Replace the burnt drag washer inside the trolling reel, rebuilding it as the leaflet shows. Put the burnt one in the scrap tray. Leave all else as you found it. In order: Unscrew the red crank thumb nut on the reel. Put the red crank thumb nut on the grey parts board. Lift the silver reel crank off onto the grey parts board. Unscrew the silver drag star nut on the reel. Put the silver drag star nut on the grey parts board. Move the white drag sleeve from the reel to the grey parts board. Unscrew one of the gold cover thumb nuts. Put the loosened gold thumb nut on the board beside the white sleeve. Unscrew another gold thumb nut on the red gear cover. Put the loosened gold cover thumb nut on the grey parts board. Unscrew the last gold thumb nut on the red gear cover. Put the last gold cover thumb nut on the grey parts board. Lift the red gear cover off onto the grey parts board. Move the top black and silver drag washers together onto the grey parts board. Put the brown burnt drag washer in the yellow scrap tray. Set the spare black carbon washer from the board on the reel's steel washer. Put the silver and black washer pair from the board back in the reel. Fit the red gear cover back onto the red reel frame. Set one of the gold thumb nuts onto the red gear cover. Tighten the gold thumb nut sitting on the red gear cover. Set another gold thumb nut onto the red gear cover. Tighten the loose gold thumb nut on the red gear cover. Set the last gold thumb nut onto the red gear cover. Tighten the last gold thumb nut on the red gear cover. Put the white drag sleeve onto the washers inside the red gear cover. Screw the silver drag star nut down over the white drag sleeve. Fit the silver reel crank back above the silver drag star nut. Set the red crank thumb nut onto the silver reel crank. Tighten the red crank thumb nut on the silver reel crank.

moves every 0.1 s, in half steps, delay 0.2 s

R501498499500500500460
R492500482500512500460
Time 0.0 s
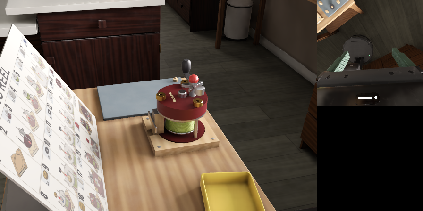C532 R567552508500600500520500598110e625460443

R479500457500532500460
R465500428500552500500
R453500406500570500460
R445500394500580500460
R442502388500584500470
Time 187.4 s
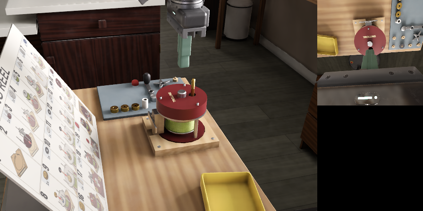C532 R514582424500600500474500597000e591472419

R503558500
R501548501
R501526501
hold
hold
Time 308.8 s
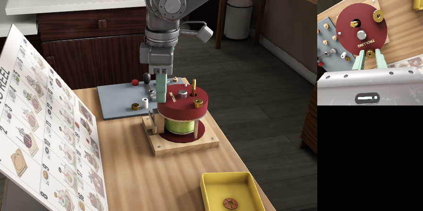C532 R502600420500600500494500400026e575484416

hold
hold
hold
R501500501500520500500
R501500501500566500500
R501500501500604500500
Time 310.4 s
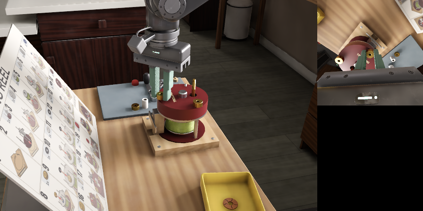C532 R502600420500600500424500565018e575484416

R504500501500620500500
R504500501500622500500
R504500501500622500500
R503500500500622500500
R503500500500622500500
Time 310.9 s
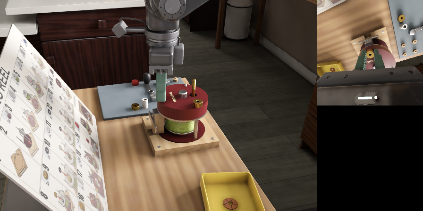C532 R502600420500600500525500597018e575484416

R503500500500622500500
R503500500500622500500
R503500500500622500500
R503500500500622500500
R503500500500622500500
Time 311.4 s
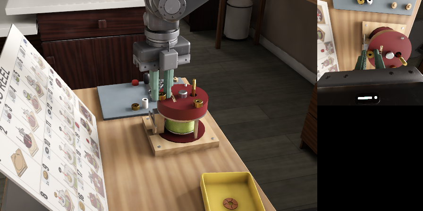C532 R502600420500600500598500519018e575484416

R503500500500622500500
R503500500500622500500
R503500500500620500500
R503500500500602500500
R503500500500558500500
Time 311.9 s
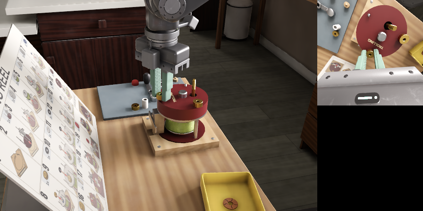C532 R502600420500600500560500420018e575484416

hold
hold
R503498500500500500510
R503500500500500500508
hold
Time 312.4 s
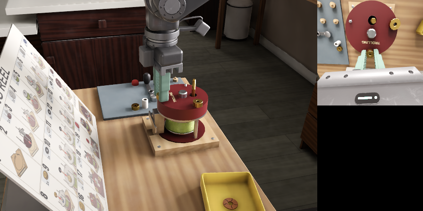C532 R502600420500600500537500407018e575484416

R501498501
R501496501500496500500
R501498501500458500500
R501498501500412500500
R501498501500386500500
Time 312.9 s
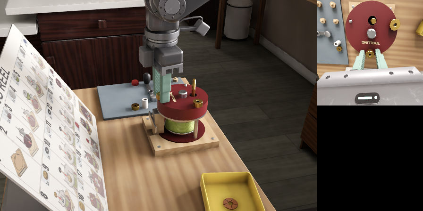C532 R502600420500600500548500412026e575484416

R501498501500380500500
R501498501500378500500
R501498501500378500500
R503498500500378500500
R503500500499378499500
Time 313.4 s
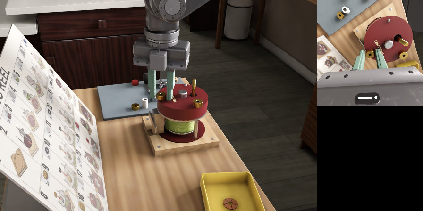C532 R502600420500600501600500502026e575484416

R501500501499378499500
R501498501500380500500
R501498501500380500500
R503498500500378500500
R501498501500378500500
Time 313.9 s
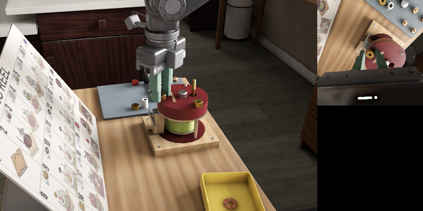C532 R502600420500600500542500591026e575484416

R501498501500378500500
R501498501500378500500
R503500500500378500500
R503498500500378500500
R503498500500378500500
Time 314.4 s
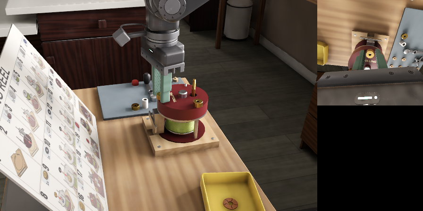C532 R502601420500600500436500577026e575484416

R501498501500380500500
R501498501500380500500
R501498501500378500500
R503498500500378500500
R503498500500378500500
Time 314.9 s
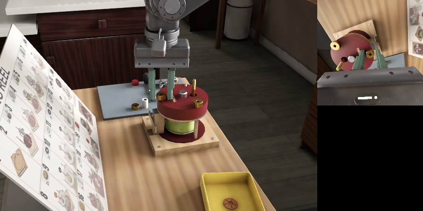C532 R502600420500600500403500476026e575484416

R501498501500378500500
R501500501500378500500
R503500503500382500500
R503498500500420500500
R501498501499466501500
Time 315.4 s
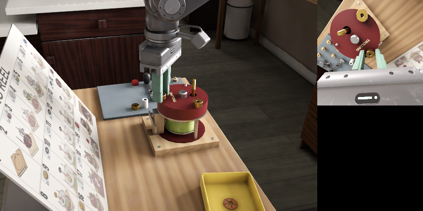C532 R502601420500600500479500402026e574484416

R501498501
hold
R503498500500502500474
hold
hold
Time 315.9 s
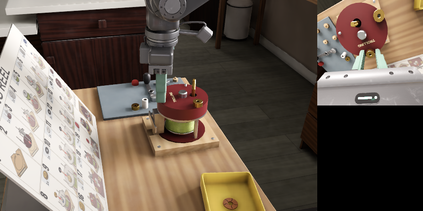C532 R502600420500600500494500400026e575484416

hold
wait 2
R501498501500502500500
R501498501500540500500
R501498501500588500500
R501498501500614500500
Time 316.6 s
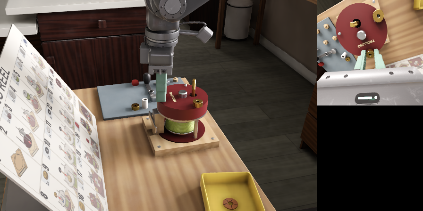C532 R502600420500600500490500400020e575484416

R501498501500620500500
R501498501500622500500
R501498501500622500500
R501498501500622500500
R501498501500622500500
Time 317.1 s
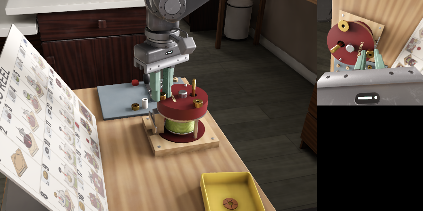C532 R502600420500600500409500460020e575484416

R503498503500622500500
R503498503500622500500
R503498503500622500500
R504498501500622500500
R504498501500622500500
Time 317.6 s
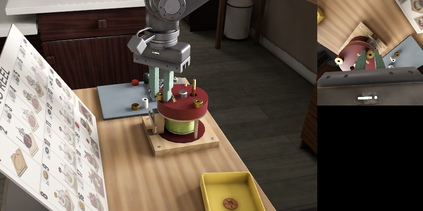C532 R502601420500600500424500565020e575484416

R504498501500620500500
R504498501500620500500
R504498501500622500500
R504498501500622500500
R503498500500622500500
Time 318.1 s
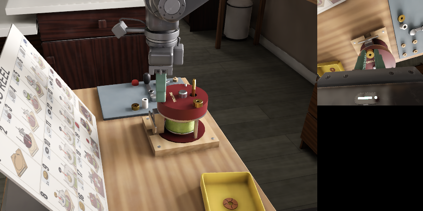C532 R502601420500600500514500599020e575484416

R503498500500622500500
R503498500500622500500
R503498500500622500500
R503498500500622500500
R503498500500622500500
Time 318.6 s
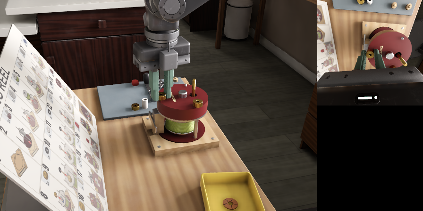C532 R502601421500600500598500519020e575484416

R503498500500622500500
R503498500500622500500
R503498500500618500500
R503498500500580500500
R503498500500534500500
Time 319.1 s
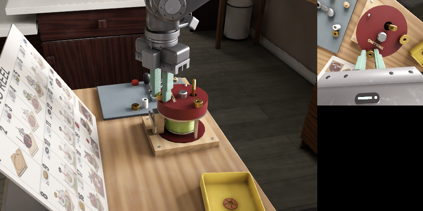C532 R502601420500600500568500427020e575484416

hold
hold
R501498501500500500510
R501498501500500500506
hold
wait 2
